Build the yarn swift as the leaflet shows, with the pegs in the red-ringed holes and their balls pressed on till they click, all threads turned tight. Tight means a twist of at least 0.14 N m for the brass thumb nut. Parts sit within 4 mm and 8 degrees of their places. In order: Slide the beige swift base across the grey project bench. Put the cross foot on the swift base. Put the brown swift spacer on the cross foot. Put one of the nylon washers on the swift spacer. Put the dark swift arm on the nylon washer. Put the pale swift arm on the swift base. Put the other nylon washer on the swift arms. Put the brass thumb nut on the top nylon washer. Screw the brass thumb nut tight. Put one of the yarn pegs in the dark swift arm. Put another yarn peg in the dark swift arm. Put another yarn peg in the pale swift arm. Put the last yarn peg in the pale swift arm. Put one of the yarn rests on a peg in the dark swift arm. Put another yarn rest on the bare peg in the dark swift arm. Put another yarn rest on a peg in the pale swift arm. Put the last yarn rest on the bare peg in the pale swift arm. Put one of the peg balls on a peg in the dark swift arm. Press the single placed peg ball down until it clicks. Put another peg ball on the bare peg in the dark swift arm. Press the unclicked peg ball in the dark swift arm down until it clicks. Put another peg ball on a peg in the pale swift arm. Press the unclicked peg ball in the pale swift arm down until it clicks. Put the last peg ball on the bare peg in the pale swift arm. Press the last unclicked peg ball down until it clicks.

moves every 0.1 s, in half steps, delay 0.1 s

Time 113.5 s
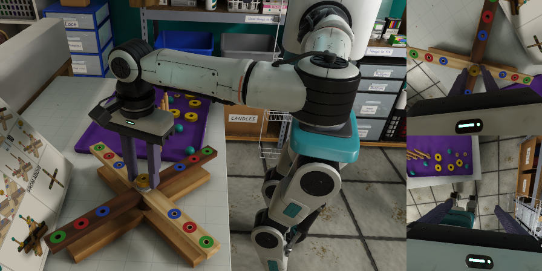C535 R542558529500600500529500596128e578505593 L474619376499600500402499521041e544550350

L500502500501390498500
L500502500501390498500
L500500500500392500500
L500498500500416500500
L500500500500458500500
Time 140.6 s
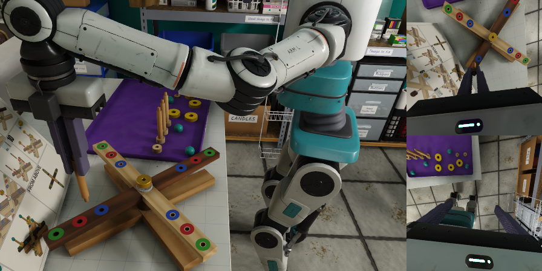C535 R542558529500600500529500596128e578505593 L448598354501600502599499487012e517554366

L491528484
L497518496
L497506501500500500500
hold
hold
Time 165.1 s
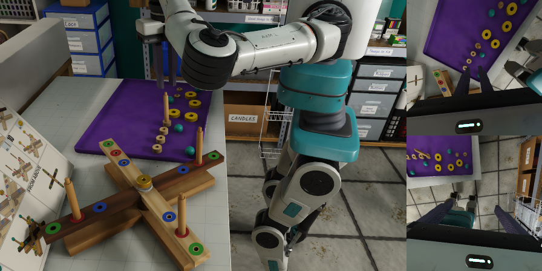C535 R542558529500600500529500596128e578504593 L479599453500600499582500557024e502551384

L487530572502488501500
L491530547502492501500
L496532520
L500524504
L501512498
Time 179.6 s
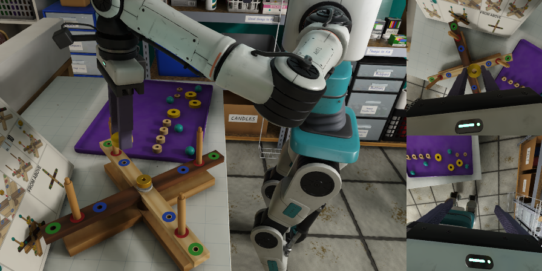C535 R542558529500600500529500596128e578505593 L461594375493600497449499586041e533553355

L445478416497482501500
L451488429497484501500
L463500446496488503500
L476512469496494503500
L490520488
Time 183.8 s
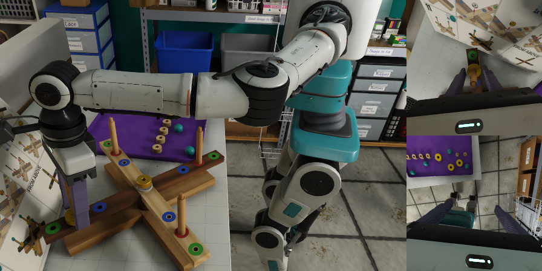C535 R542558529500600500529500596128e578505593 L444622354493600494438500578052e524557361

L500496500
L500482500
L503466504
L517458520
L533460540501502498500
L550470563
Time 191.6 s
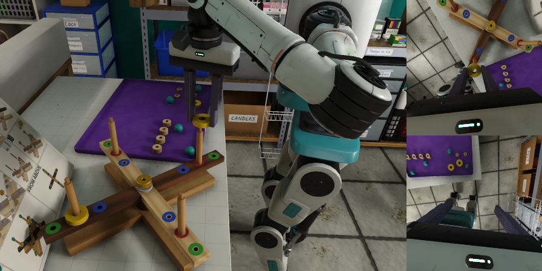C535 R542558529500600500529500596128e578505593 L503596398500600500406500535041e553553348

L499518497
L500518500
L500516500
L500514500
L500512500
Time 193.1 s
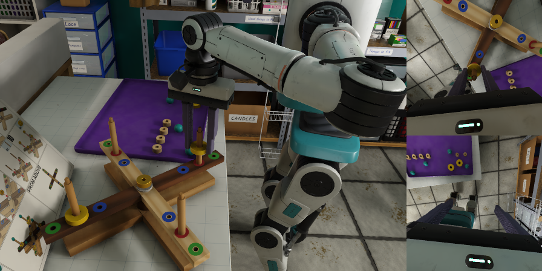C535 R542558529500600500529500596128e578505593 L503616398500600500406500535041e558552347

L498534499e501506498
L499526502
L499518502500500500511
L500510500
hold
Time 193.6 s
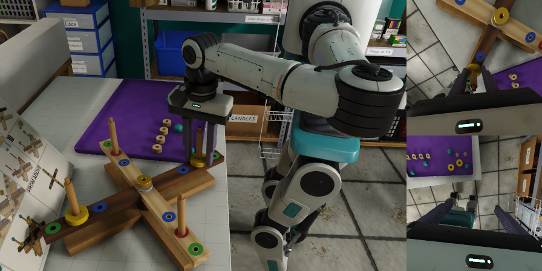C535 R542558529500600500529500596128e578505593 L502623398500600500406500535041e558552347

hold
hold
hold
L500496500
L500484500
L501470503
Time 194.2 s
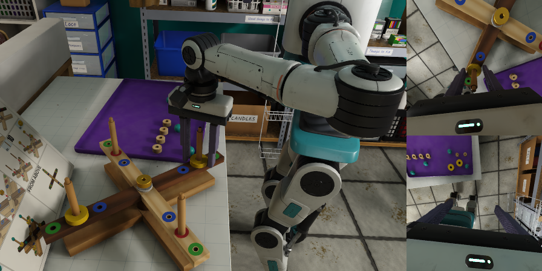C535 R542558529500600500529500596128e578505593 L503622398500600500406500535052e558552347

L499468520500504500500
L496472541500510500500
L493482569500514500500
L492490593500520500500
L493498603500522500500
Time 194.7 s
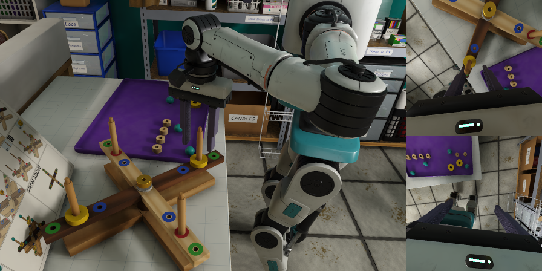C535 R542558529500600500529500596128e578505593 L502615409500600500410500543052e544554350

L492502605500522500500
L492506605500524500500
L492508605501524498500e397506570
L491508606503522499500e406500575
L490508605502522501500e415506584
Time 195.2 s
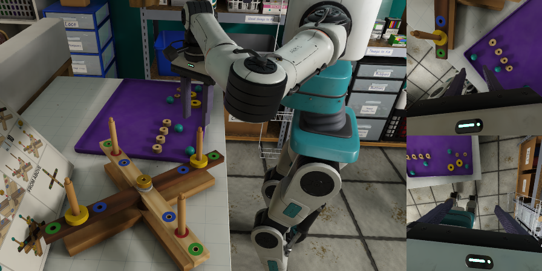C535 R542558529500600500529500596128e578505593 L500616438501600499421501562052e515556368

L491510604502524501500e424508589
L492512605502524501500e433508593
L492514605502522501500
L492512605502522501500
L493514603502522501500
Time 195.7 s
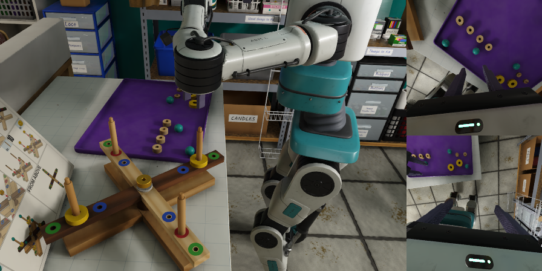C535 R542558529500600500529500596128e578505593 L497619467500600500436501577052e497559395

L493516603502524501500
L491516604502524501500
L491518604502522501500
L491522602502522501500
L492526597502522501500
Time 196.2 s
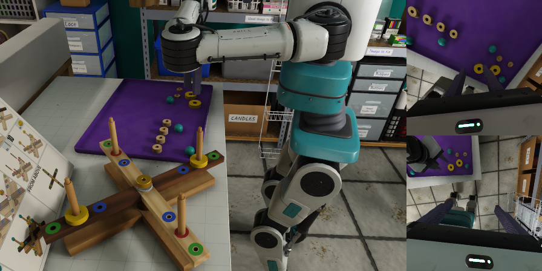C535 R542558529500600500529500596128e578505593 L495624495500600499455501589052e492561423

L492528579502518501500
L495530556502512501500
L496532529502506501500
L497530510
L498518499
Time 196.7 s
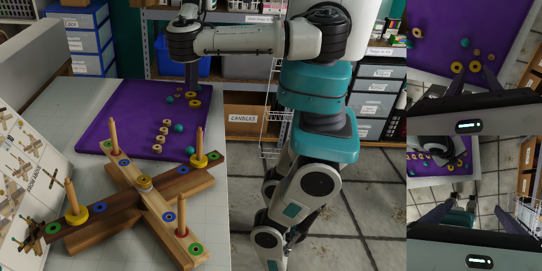C535 R542558529500600500529500596128e578505593 L494632511500600499466501594052e493565436

hold
hold
L500500500
L500502500
L499514502
L501526503
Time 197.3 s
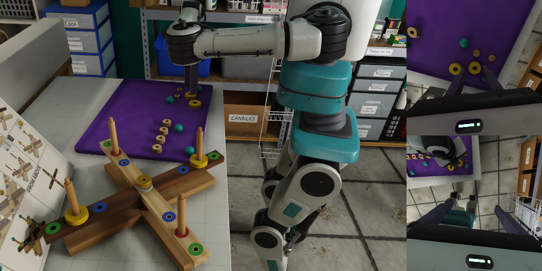C535 R542558529500600500529500596128e578505593 L494634511500600500466500594052e493566436

L501530503
L502526501
L500516500
hold
hold
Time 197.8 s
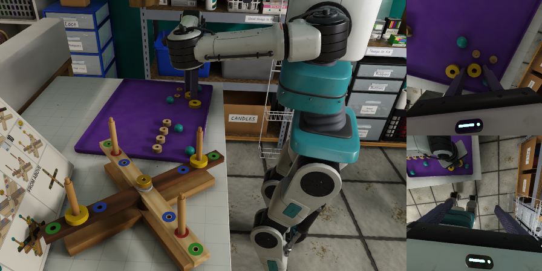C535 R542558529500600500529500596128e578505593 L494640511500600500466500594052e494569436

L500500500500500500460
L500500500500500500460
L500500500500500500460
hold
L500498500500500500460
hold
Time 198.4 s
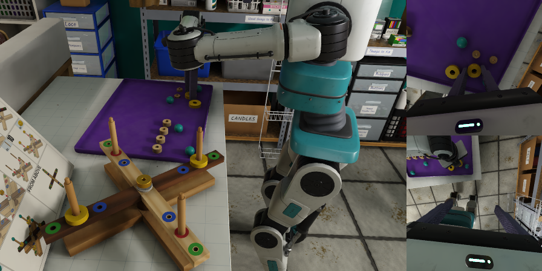C535 R542558529500600500529500596128e578505593 L494640511500600500466500594040e494569436

L500498500
L499486497
L498472490
L490458468500496500500
L482450443500492500500
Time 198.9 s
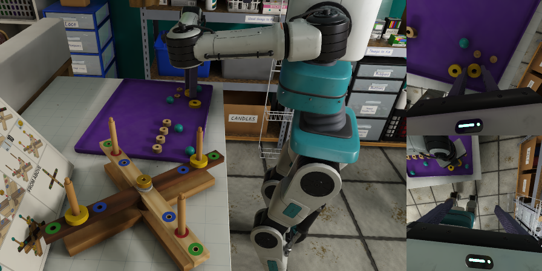C535 R542558529500600500529500596128e578505593 L493634508500600500465500594040e493566433

L478450423500488500500
L475454410498486499500
L477460402498486499500e505474410
L477464402498486499500e511472406
L480466401498486499500e518482410
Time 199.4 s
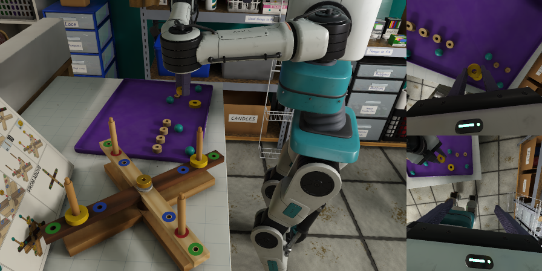C535 R542558529500600500529500596128e578505593 L487622484499600500453499588040e493559409

L483468399499486497500e525484409
L484468397498486499500e532486410
L488468399498486499500e539488410
L491470398498486499500
L492472396498486499500
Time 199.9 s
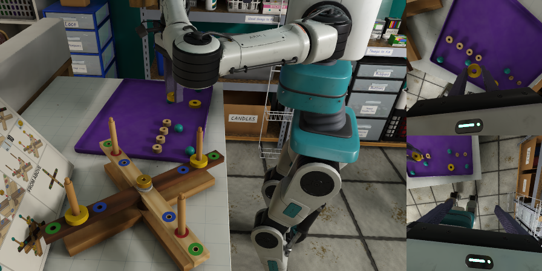C535 R542558529500600500529500596128e578505593 L483613456500600500442500581040e503555384

L494474395498486499500
L498472397500486500500
L501472396500484500500
L505474396498484499500
L507474397498486499500
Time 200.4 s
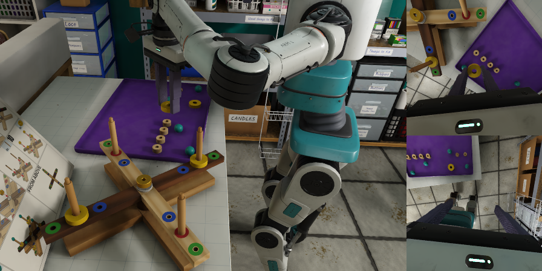C535 R542558529500600500529500596128e578505593 L482606427500600501431499572040e520553363

L509474396498486499500
L510474395498486499500
L514476397498486499500
L517476398498484499500
L520476398498484499500
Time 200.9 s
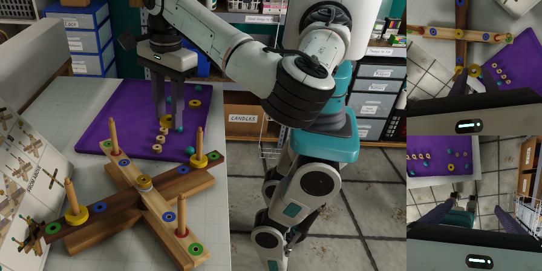C535 R542558529500600500529500596128e578505593 L486599399500600500421500562040e540553352

L523478397499486502500
L525478398499486502500e567506481
L527478397498484499500e559508486
L529482398498484499500
L533486400498486499500e560492493
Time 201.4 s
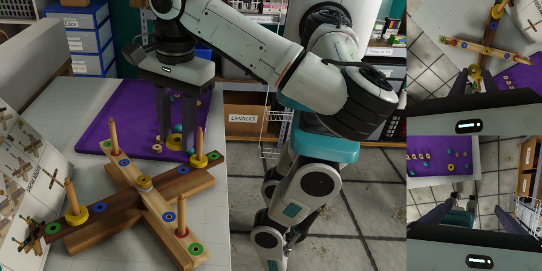C535 R542558529500600500529500596128e578505593 L493593370500600501413500550040e559554347

L535488403498486499500e560478498
L531494419498488499500e555468499
L524502438498492499500e546468502
L512512464499496502500e530476502
L506520485499498502500e521484502
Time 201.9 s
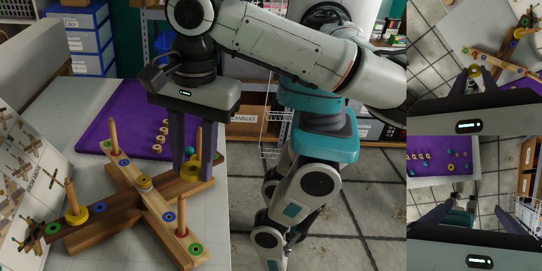C535 R542558529500600500529500596128e578505593 L500592351500600500409500542040e572547347

L502516496
hold
hold
hold
L487502491e488492501
L475504482e477484501
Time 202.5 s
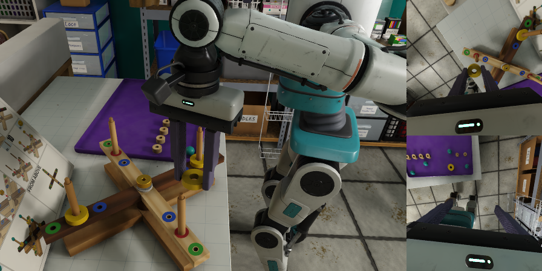C535 R542558529500600500529500596128e578505593 L500595350500600500409500542040e572545347

L474508482
L481510485500500500500
L490514493
L496518498
L500518500
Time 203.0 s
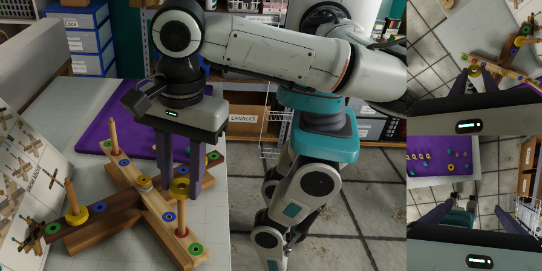C535 R542558529500600500529500596128e578505593 L495597347500600500409500542040e569544347

L500518500
L500514500
L500510500
L500506500
hold
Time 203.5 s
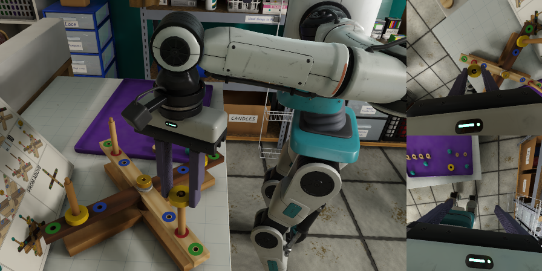C535 R542558529500600500529500596128e578505593 L495601347500600500409500542040e569544347

hold
L502514501
L502530501
L500544500
L500550500
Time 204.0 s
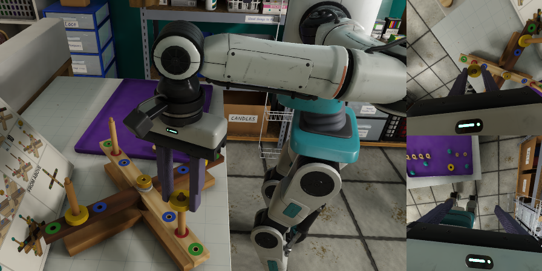C535 R542558529500600500529500596128e578505593 L495606347500600500409500542040e570544347

L500554500
L500552500
L500544500
L500534500
L500526500
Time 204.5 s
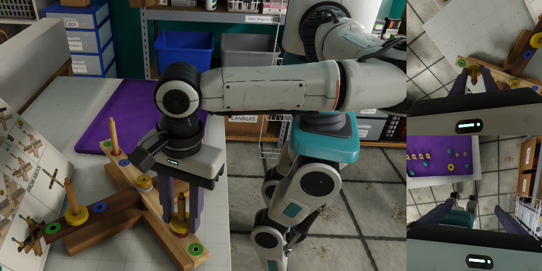C535 R542558529500600500529500596128e578505593 L495619347500600500409500542040e570544347

L500518500500500500511
L500510500
hold
hold
L500496500
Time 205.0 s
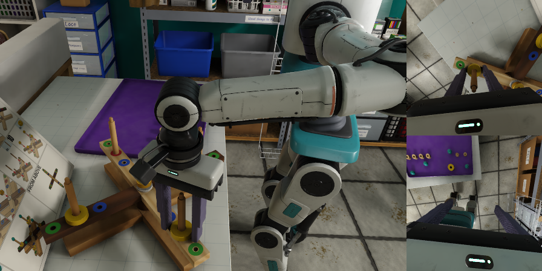C535 R542558529500600500529500596128e578505593 L495623347500600500409500542051e569544347

L500480500e503506499
L499460502e503506499
L500434513500502500500e504500500
L500418530500504500500e504498500
L502418553500508500500e496502500
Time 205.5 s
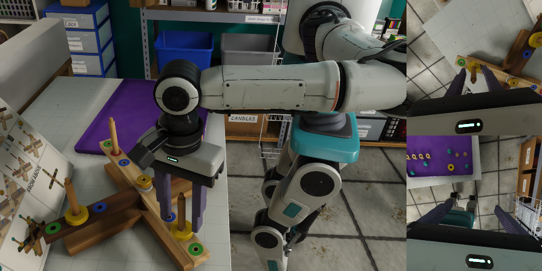C535 R542558529500600500529500596128e578505593 L495612349500600500409500542051e570544347

L501430575500512500500
L501446589500516500500
L501460598501518498500
L502472603501518498500
L503480606501516498500
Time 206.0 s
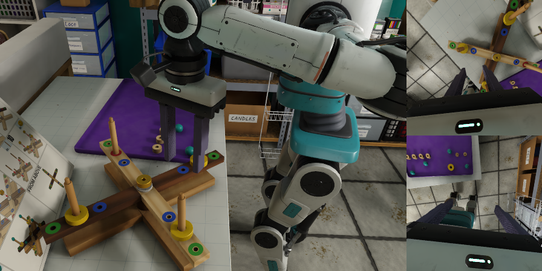C535 R542558529500600500529500596128e578505593 L495596371500600499416500554051e563546347

L503486606503516499500
L502492607503518499500
L502496607501518498500
L500498606501518498500
L500500606502518501500
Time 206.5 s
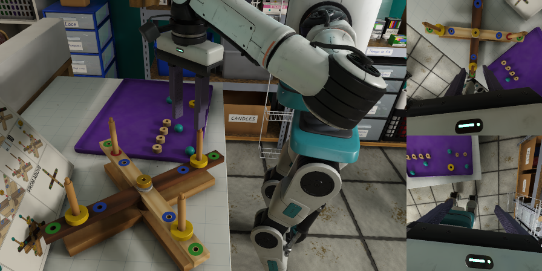C535 R542558529500600500529500596128e578505593 L496593397500600499425501566051e548550349

L502502607502518501500e402528543
L502506607501518498500e402520552
L501508609501518498500e406504561
L502508607502518501500e417492563
L503510606502518501500e427480565
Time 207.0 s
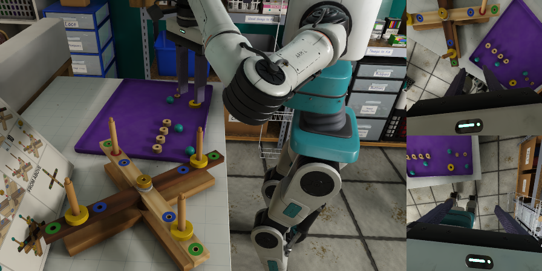C535 R542558529500600500530500596128e578505593 L497594430500600499439501579051e517556367

Re499496502 L503514606503516499500e434470569
L500516606503516499500e442466571
L501522605502518501500e445478578
L501524605502518501500e448490590
L502530603503518499500
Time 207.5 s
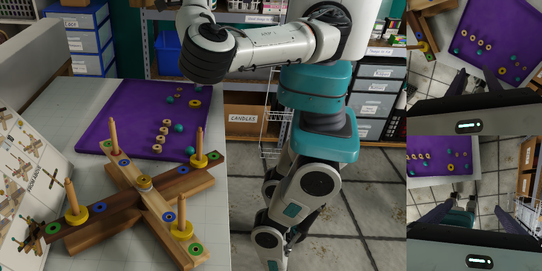C535 R542558529500600500529500596128e578505593 L498598456500600499451501587051e503550384

L501536600503516499500
L501544598502516501500
L501554593502516501500
L502566582503514499500
L501576571503510499500
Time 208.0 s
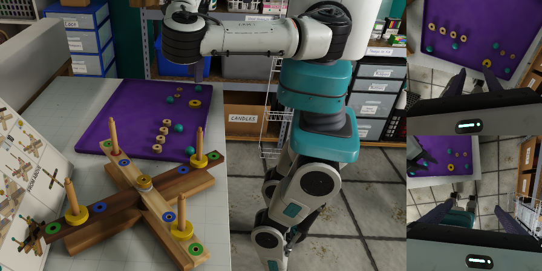C535 R542558529500600500529500596128e578505593 L498610485500600499466501594051e492555413

L500586552502508501500
L498590533502506501500
L499574515
L498550504
L498524499
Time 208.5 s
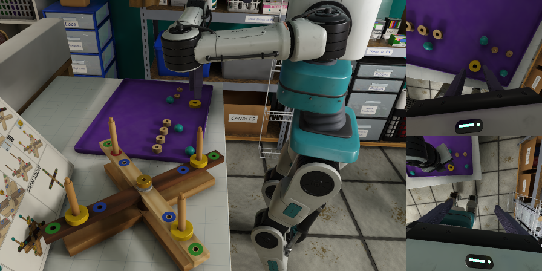C535 R542558529500600500529500596128e578505593 L498631495500600499472501596051e492565421

hold
hold
hold
L502514501
L501526503
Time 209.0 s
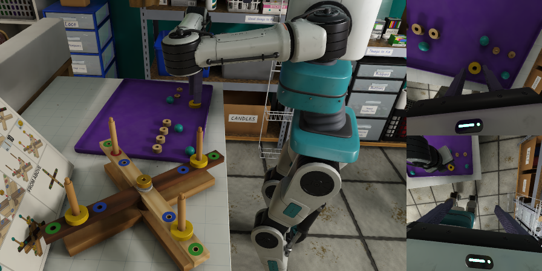C535 R542558529500600500529500596128e578505593 L498633495500600500471500596051e492566421

L501530503
L499526502
L500516500
hold
hold
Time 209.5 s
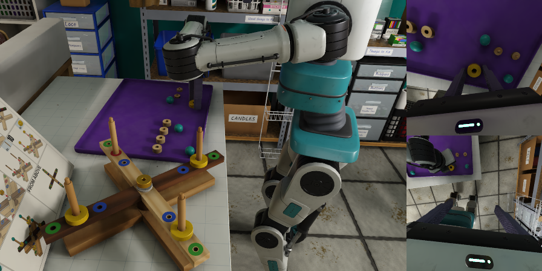C535 R542558529500600500529500596128e578505593 L498640496500600500471500596051e493569421

L500500500500500500460
L500500500500500500460
L500500500500500500460
hold
L500500500500500500460
hold
L500498500
L499486497
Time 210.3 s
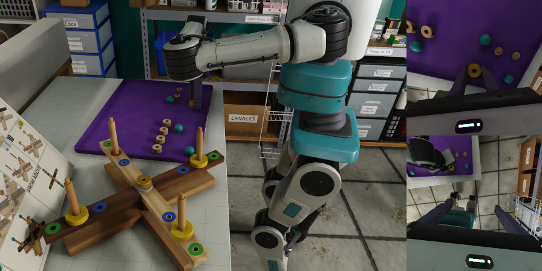C535 R542558529500600500529500596128e578505593 L498640496500600500471500596041e493569421

L496472491
L487458473500498500500
L479448455500494500500
L470442437500492500500
L465444425500492500500
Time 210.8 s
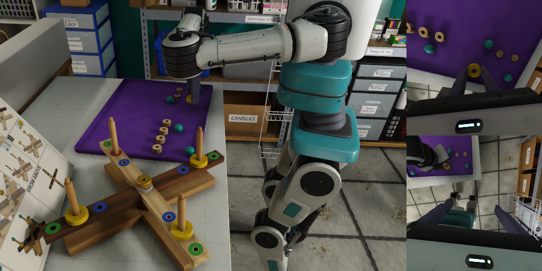C535 R542558529500600500529500596128e578505593 L495629488500600500469500595041e493563411

L463446420498492499500
L462448419498492499500
L462450417498492499500
L461454416498490499500
L461454416500490500500e529474436
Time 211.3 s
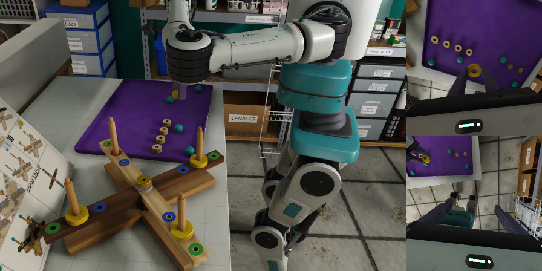C535 R542558529500600500529500596128e578505593 L485615466500600500461500592041e499556391

L461456416500492500500
L461454416500492500500
L459456415497490501500
L459456415497490501500
L460456413500490500500
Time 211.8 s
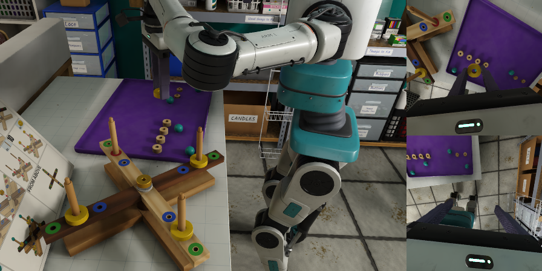C535 R542558529500600500529500596128e578505593 L474603443500600500453500588041e508551376

L460458413500490500500
L460460413498492499500
L459462415497492501500
L461468416499490502500
L466480428499492502500
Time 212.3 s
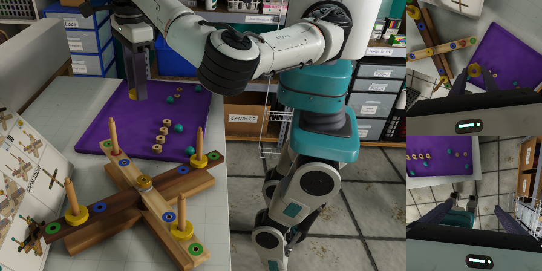C535 R542558529500600500529500596128e578505593 L462591419500600500446500584041e514549369

L474494446497494501500
L485512469
L495522488
L499516497500500500500
hold
